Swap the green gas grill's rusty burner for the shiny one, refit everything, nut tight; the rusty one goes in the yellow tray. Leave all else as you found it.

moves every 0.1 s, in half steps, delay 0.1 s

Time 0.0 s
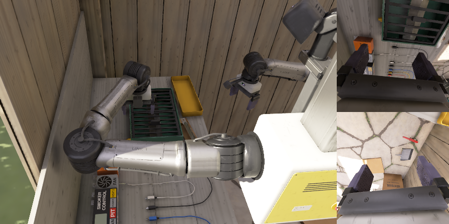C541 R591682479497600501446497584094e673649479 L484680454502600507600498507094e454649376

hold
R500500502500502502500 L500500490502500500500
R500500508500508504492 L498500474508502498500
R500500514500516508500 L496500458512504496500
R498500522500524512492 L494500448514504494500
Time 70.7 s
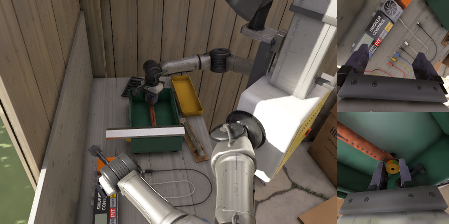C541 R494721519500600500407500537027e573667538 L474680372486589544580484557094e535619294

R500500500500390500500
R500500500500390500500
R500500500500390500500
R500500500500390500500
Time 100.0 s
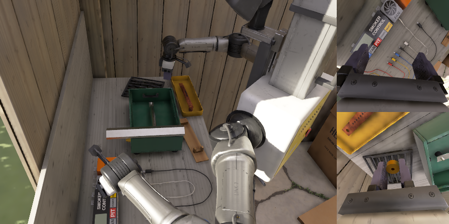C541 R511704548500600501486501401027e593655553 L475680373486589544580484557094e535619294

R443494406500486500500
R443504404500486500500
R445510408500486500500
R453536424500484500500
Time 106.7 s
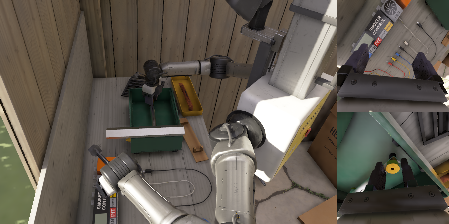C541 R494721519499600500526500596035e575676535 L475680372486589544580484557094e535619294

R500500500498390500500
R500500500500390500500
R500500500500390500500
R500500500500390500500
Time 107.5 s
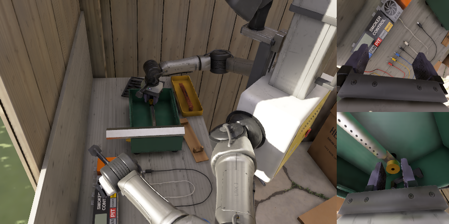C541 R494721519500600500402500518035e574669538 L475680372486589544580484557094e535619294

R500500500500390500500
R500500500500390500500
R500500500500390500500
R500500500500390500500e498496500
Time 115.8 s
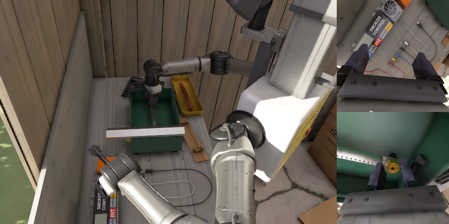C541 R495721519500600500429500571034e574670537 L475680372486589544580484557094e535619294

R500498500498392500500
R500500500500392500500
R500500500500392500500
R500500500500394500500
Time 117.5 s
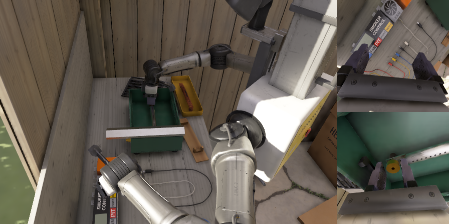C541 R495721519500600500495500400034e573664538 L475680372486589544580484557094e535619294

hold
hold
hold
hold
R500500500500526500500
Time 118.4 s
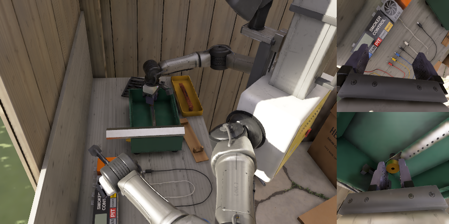C541 R495721519500600500444500417026e573666538 L475680372486589544580484557094e535619294

R500500502500610500500
R500500502500610500500
R500500502500610500500
R500500502500610500500
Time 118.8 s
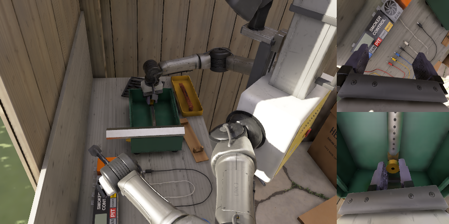C541 R494721519500600500401500486026e574668538 L475680372486589544580484557094e535619294

R500500502500610500500
R500500502500610500500
R500500502500610500500
R502500502500610500500e504520496
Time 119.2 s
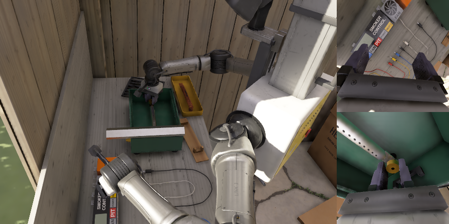C541 R494721519500600499422500563026e574671537 L475680372486589544580484557094e535619294

R502500500500610500500
R502500500500612500500
R502500500500610500500
R502500500500610500500
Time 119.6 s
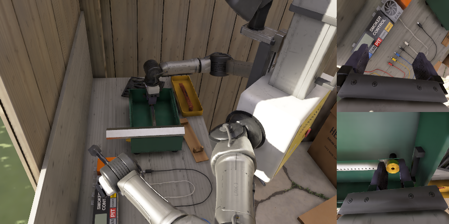C541 R494721519499600499494500600026e575675536 L474680372486589544580484557094e535619294

R502500500500610500500
R502500500500610500500
R502500500500610500500
R502500500500610500500e500524488
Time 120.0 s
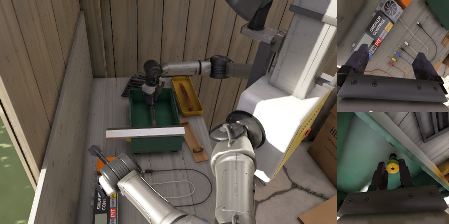C541 R494721519499600500570501572026e575678535 L474680372486589544580484557094e535619294

R502500500500610500500
R502500500500610500500
R500500500500610500500
R500500500500610500500
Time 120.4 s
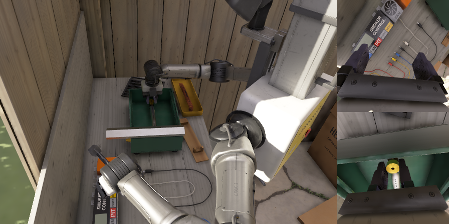C541 R494721519499600501600501498026e575683532 L474680372486589544580484557094e535619294

R500500500500610500500
R500500500500610500500
R500500500500610500500
R500500500500586500500e498522482
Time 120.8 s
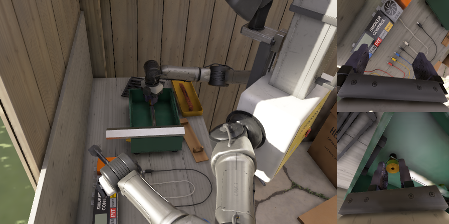C541 R494721519500600501566500425026e575687528 L475680372486589544580484557094e535619294

R500500500500542500500
hold
hold
hold
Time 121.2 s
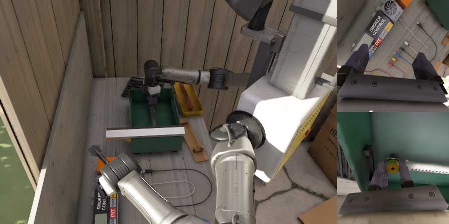C541 R495721519501600501542500409026e574689527 L475680372486589544580484557094e535619294

hold
hold
hold
hold
R500500500500500500510
R500500500500500500508
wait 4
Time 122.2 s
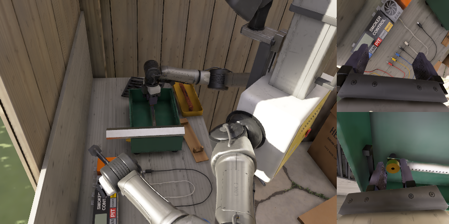C541 R495721519501600501542500409034e574689527 L475680372486589544580484557094e535619294

R500500500500476500500
R500500500500432500500
R500500502500400500500
R500500502500390500500
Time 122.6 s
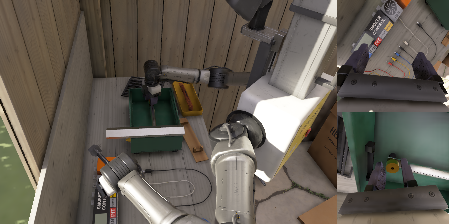C541 R494721519500600501569500428034e575686529 L475680372486589544580484557094e535619294

R500500500500390500500
R500498498498390500500
R500498500498392500500
R500500500500392500500
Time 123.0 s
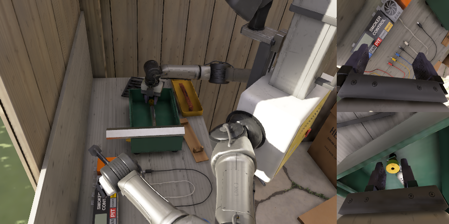C541 R495721519500600500600500502034e575681533 L475680372486589544580484557094e535619294

R500500500500390500500
R500500500500390500500
R500500500500390500500
R500500500500390500500e500488506
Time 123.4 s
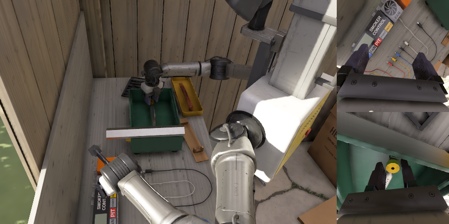C541 R495721519499600500566500575034e575677535 L475680372486589544580484557094e535619294

R500500500500390500500
R500500500500390500500
R500498500500390500500
R500500500500390500500
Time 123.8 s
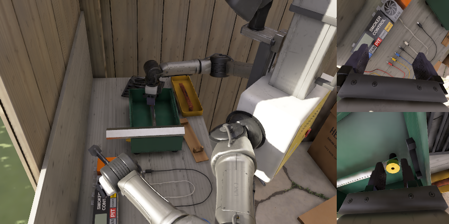C541 R495721519499600500490500599034e575673537 L475680372486589544580484557094e535619294

R500500500498390500500
R500500500500392500500
R500500500500390500500
R500498500500390500500
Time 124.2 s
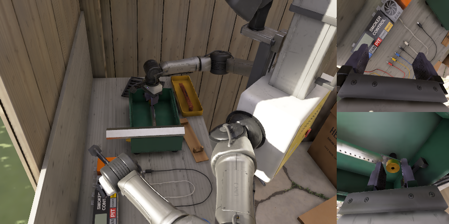C541 R495721519500600500420500560034e574670537 L475680372486589544580484557094e535619294

R500498500500390500500
R500500500500390500500
R500500500500390500500
R500500500500390500500
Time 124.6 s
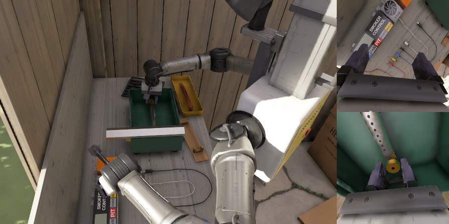C541 R495721519500600500402500482034e574667538 L475680372486589544580484557094e535619294

R500500500500390498500
R500500500500390498500
R500500500500390500500
R500502500500390500500e500498500
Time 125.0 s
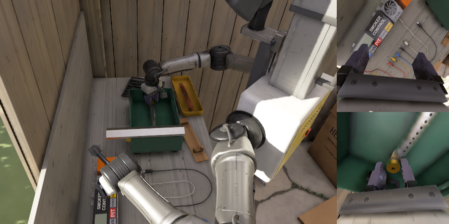C541 R494721519501600500447501415034e573664538 L475680372486589544580484557094e535619294

R500502500500416500500
R500502500500460500500
R500500500500490500500
hold
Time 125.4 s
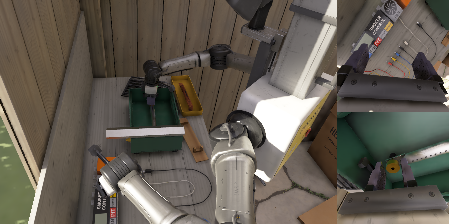C541 R495721519501600501493501400034e573664538 L475680372486589544580484557094e535619294

R500500500500500500466
R500500500
hold
hold
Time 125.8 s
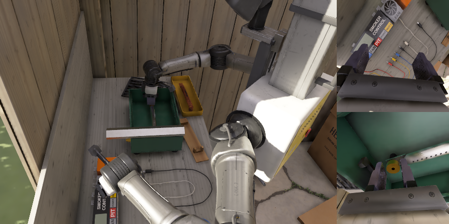C541 R495721519501600501493501400027e573664538 L475680372486589544580484557094e535619294

hold
hold
R500500500500526500500
R500500500500570500500
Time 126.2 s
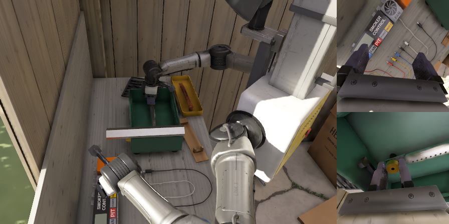C541 R495721519501600500486501401026e573665538 L475680372486589544580484557094e535619294

R500500500500598500500
R500500500500608500500
R500500500500610500500
R500500502500610500500
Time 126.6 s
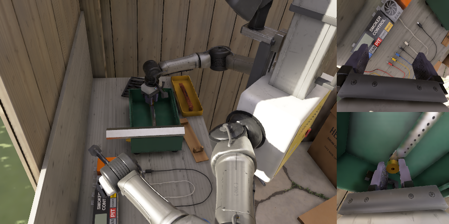C541 R494721519501600500421501439026e573666538 L475680372486589544580484557094e535619294

R500500502500610500500
R500500502500610500500
R500500502500610500500
R500500502500610500500e506516498
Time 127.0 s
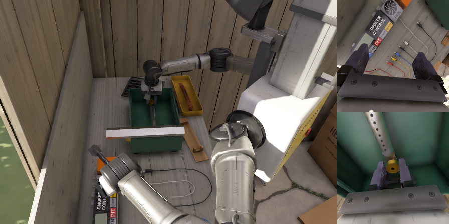C541 R494721519500600499402501517026e574669538 L475680372486589544580484557094e535619294

R500500502500610500500
R500500502500612500500
R500500500500612500500
R502500500502610500500
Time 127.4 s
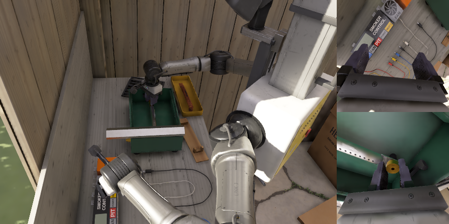C541 R494721519500600499447501585026e574672537 L475680372486589544580484557094e535619294

R502500500500610500500e504518496
R502500500500610500500
R502500500500610500500
R502500500500610500500
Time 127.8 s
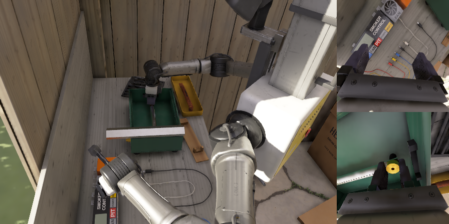C541 R494721519499600500526501597026e575675536 L474680372486589544580484557094e535619294

R502500500500610500500
R502500500500610500500e500522490
R502500500500610498500
R502500500500610498500
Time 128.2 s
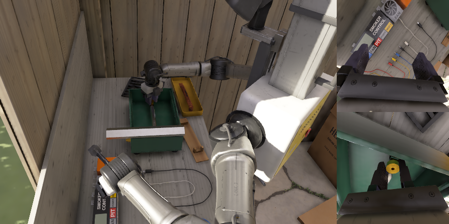C541 R494721519499600500589501546026e575680534 L474680372486589544580484557094e535619294

R502498500500610500500
R500498500500610500500
R500498500500610500500
R500498500500610500500e498524482
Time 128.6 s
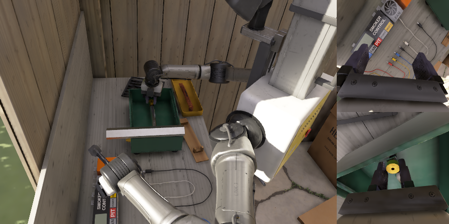C541 R494721519500600501594501466026e575684531 L475680372486589544580484557094e535619294

R500498500500610500500
R500498500500610500500
R500498500500586500500
R500498500500542500500
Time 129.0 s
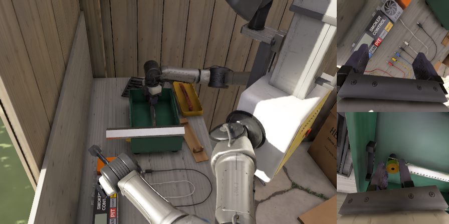C541 R495722519501600501545501411026e574688528 L475680372486589544580484557094e535619294

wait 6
R500496500
hold
hold
R500496500500500500510
R500496500500500500508
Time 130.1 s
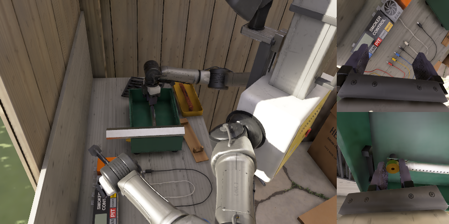C541 R495722519501600501541501409026e574689527 L475680372486589544580484557094e535619294

hold
hold
R500502500500476500500
R502502500500436500500
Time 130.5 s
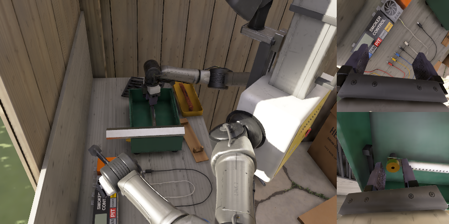C541 R494721519500600501547501412034e574688528 L475680372486589544580484557094e535619294

R502500502500408500500
R500500502500398500500
R498500500498398500500
R500500500500398500500
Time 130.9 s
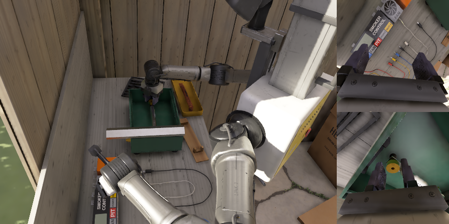C541 R494721519500600501594500465034e575684531 L475680372486589544580484557094e535619294

R500500500500398500500
R500500500500396500500
R500500500500398500500e500488508
R500500500500398500500
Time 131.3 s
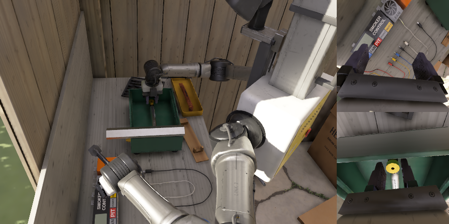C541 R494721519499600501592501540034e575680534 L475680372486589544580484557094e535619294

R500502500500420500500
R500506500500462500500
R500506500
hold
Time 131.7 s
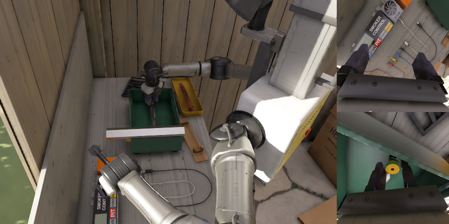C541 R494722519499600500571501570034e575678535 L475680372486589544580484557094e535619294

R500502500500500500500
R500500500500500500466
hold
hold
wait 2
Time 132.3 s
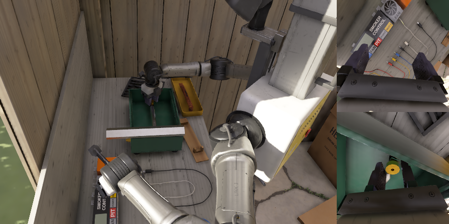C541 R494722519499600500571501570029e575679534 L475680372486589544580484557094e535619294

hold
R500500500500518500500
R500500500500552500500
R500500500500576500500
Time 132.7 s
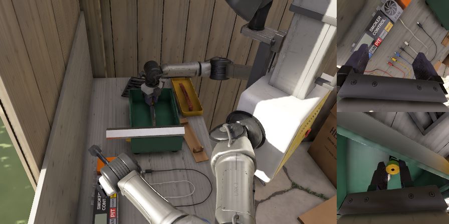C541 R494722519499600500578501562027e575679534 L475680372486589544580484557094e535619294

R500500500500582500500
R500500500500584500500
R500500500500584500500
R500500500500582500500
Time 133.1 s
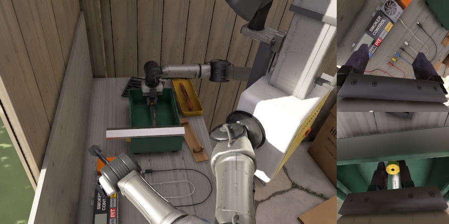C541 R494722519499600501600501505027e575682532 L475680372486589544580484557094e535619294

R500500500500582500500
R500500500500564500500
R500500500500532500500
hold
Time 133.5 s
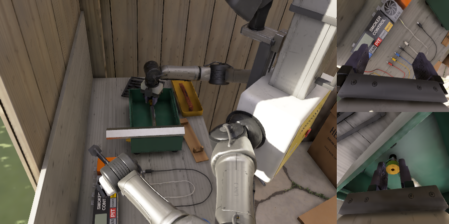C541 R494722519500600501589501455027e575685531 L475680372486589544580484557094e535619294

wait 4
R500502500
hold
hold
R500502500500500500510
R500502500500500500507
hold
hold
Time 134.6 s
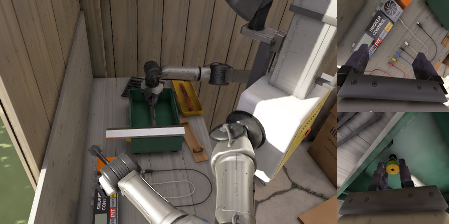C541 R494722519500600501589501454032e575685531 L475680372486589544580484557094e535619294

hold
hold
R500500500500482500500
R500500500500448500500
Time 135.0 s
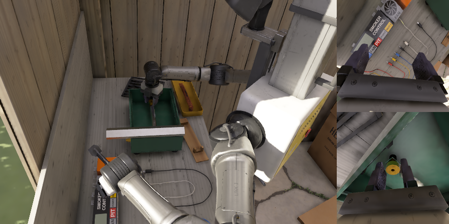C541 R494723519500600501591501458034e575684531 L475680372486589544580484557094e535619294

R500500500500424500500
R500500500500418500500e500490506
R500498500500418500500
R500500500500416500500
